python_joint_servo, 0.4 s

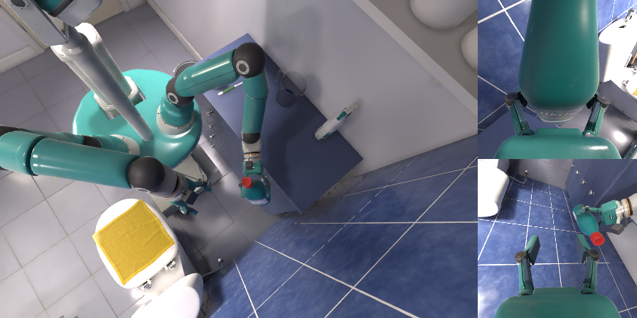R joints -40 15 97 -21 57 26, 450 14 333, 35 23 -91, -36 93 10, 64. L joints 21 28 133 -55 -52 -22, 543 188 152, 81 -52 -27, -58 -74 -34, 82. Torso joints 534. Camera 541 18 1028, -16 23 -96, 62 78 8
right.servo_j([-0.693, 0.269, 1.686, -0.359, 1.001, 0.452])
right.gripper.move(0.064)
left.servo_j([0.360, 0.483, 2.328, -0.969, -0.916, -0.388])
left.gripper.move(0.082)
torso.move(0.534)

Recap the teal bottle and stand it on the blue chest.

right.servo_j([-0.667, 0.177, 1.756, -0.350, 1.020, 0.416])
left.servo_j([0.612, 0.388, 2.381, -1.062, -0.956, -0.251])
left.gripper.move(0.073)
